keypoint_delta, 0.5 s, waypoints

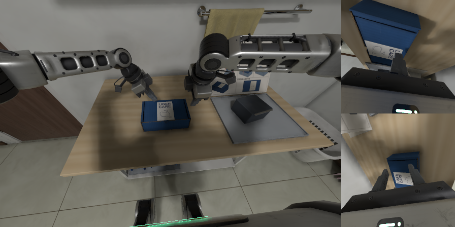R 85 301 355, -5 93 38, 12 38 -92, 55. L -76 358 408, 46 88 5, -11 0 99, 0. Base. Head -6 49. Camera 471, 0 75 66, 100 0 0

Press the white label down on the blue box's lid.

R578488544507525464508500456 L561523504469514504471514495 B500500500 E502499
